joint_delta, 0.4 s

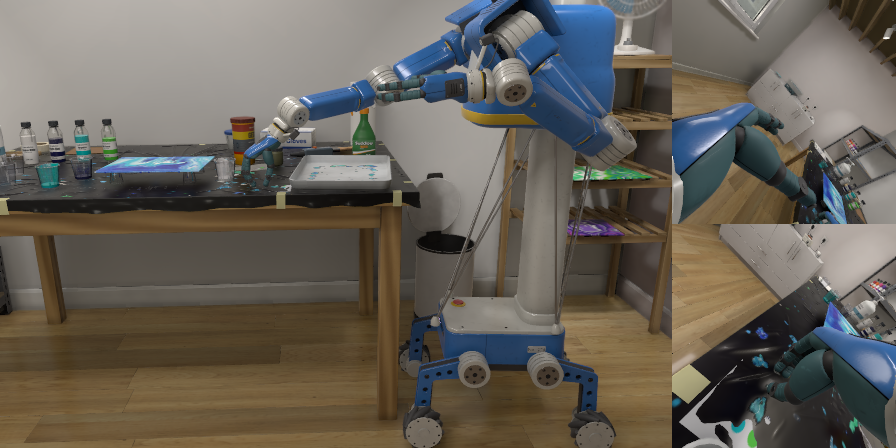R joints 65 -1 -45 34 23 -53 41, 726 78 775, 0 0 -100, 99 14 0, 19, tips 16 28 124, 21 62 126, 4 62 125. L joints -38 24 56 135 93 -44 62, 347 465 1069, 78 -62 -3, -61 -78 14, 96, tips 15 12 123, 21 -106 124, 4 -106 125. Torso joints 577. Base. Camera 408 1709 1149, 6 -95 -29, -100 -6 -1

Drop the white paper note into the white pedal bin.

R503494501483504507495485t500507500i500490500m500492500 L501502498499497501503500 B500500500
